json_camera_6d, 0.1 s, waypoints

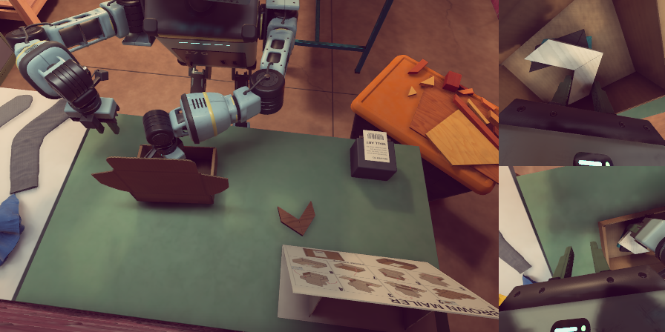R -398 -105 853, -3 39 92, 100 4 1, 32. L -237 -2 960, -2 46 89, -69 -65 33, 39. Base. Camera 899, 2 -46 -89
{"right": {"position": [-0.398, -0.105, 0.853], "rotation": [0.036, -0.919, 0.394, 0.999, 0.044, 0.009], "gripper": 0.032}, "left": {"position": [-0.237, -0.002, 0.960], "rotation": [-0.728, 0.603, -0.328, -0.686, -0.650, 0.327], "gripper": 0.039}, "base": [0.000, 0.000, 0.000]}

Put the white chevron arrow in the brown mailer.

{"right": {"position": [-0.398, -0.104, 0.854], "rotation": [0.036, -0.919, 0.394, 0.999, 0.044, 0.010], "gripper": 0.032}, "left": {"position": [-0.238, -0.001, 0.961], "rotation": [-0.727, 0.602, -0.330, -0.686, -0.650, 0.327], "gripper": 0.048}, "base": [0.000, 0.000, 0.000]}
